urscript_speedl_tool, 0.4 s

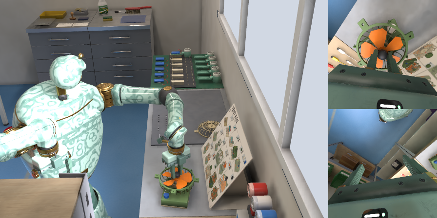R -406 836 965, 0 100 0, 63 0 78, 110. L 19 994 1167, 0 100 1, 83 -1 56, 26. Base. Camera 1113, -2 50 86, 100 3 0

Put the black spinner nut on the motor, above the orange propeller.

speedl(in_tool([0.000, 0.000, 0.000, 0.00, 0.00, 0.00]), a=5) # right
rq_move(0) # right
speedl(in_tool([0.001, 0.001, 0.007, -0.01, -0.01, 0.14]), a=5) # left
rq_move(254) # left
set_base([0.000, 0.000, 0.000])
